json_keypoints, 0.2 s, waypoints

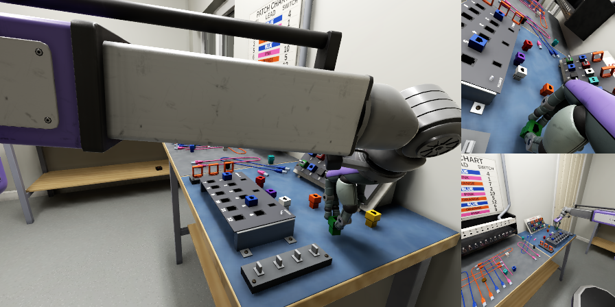R 741 27 49, 1 0 -100, 24 97 0, 14, tips 15 32 122, 24 61 122, 6 62 122, -8 31 76, -18 32 68. Base. Camera 456 -275 285, 23 93 -29, 97 -24 2
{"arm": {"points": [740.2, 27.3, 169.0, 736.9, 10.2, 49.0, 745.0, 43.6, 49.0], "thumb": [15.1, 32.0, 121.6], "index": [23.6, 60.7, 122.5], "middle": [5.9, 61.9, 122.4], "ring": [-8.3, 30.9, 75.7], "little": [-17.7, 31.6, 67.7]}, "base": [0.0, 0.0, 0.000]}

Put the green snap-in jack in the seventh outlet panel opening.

{"arm": {"points": [723.9, 45.6, 197.9, 722.2, 35.4, 77.9, 727.0, 55.0, 77.8], "thumb": [17.1, 49.0, 115.6], "index": [22.3, 50.9, 119.5], "middle": [6.0, 53.8, 118.9], "ring": [-8.3, 29.9, 71.7], "little": [-15.7, 31.6, 63.7]}}
